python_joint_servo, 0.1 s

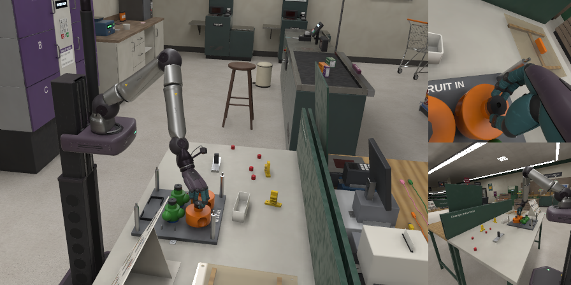R joints -3 53 -36 109 -44 -14 77, 514 -244 106, 0 0 -100, 73 -68 0, 24, tips 11 27 124, 25 65 125, 6 67 125, -10 43 56, -22 42 51. Torso joints 828. Base. Camera 724 -1582 964, -11 91 -40, 99 13 4
arm.servo_j([-0.048, 0.920, -0.629, 1.903, -0.774, -0.253, 1.346])
arm.gripper.move(0.024)
arm.move_thumb(0.011, 0.027, 0.124)
arm.move_index(0.025, 0.065, 0.125)
arm.move_middle(0.006, 0.067, 0.125)
arm.move_ring(-0.010, 0.043, 0.056)
arm.move_little(-0.022, 0.042, 0.051)
torso.move(0.828)
base.move(0.000, 0.000, 0.000)

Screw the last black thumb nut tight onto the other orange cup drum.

arm.servo_j([-0.120, 0.936, -0.606, 1.831, -0.554, 0.101, 1.536])
arm.gripper.move(0.009)
arm.move_thumb(0.023, 0.056, 0.114)
arm.move_index(0.022, 0.052, 0.121)
arm.move_middle(0.005, 0.052, 0.119)
arm.move_little(-0.022, 0.042, 0.050)
